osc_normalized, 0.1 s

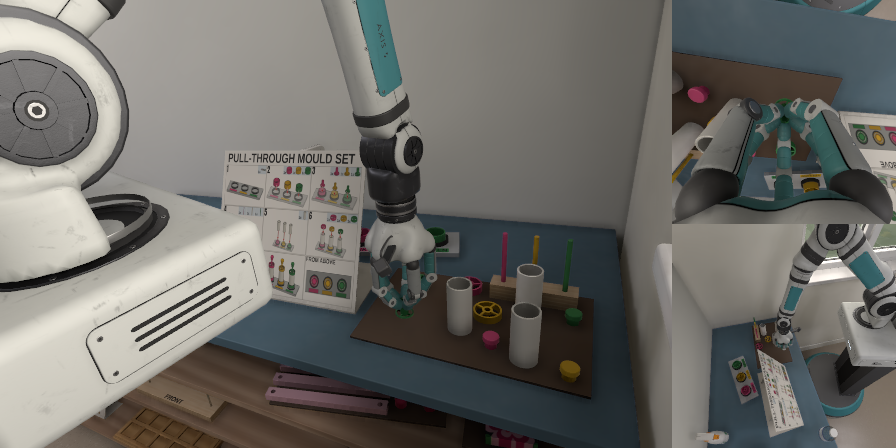R 456 -13 75, 0 0 -100, 51 86 0, 10, tips 0 -12 146, 12 -4 146, 8 11 146, -8 11 145, -12 -4 146. Base. Camera -2 -375 495, 61 67 -42, 68 -72 -13

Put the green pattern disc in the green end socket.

[0.132, 0.052, 0.020, -0.002, 0.000, 0.050, 1.00, 0.000, 0.000, 0.000, 0.000, 0.000, 0.000, 0.000, 0.000, 0.000, 0.000, 0.000, 0.000, 0.000, 0.000, 0.000, 0.000, 0.000, 0.000]
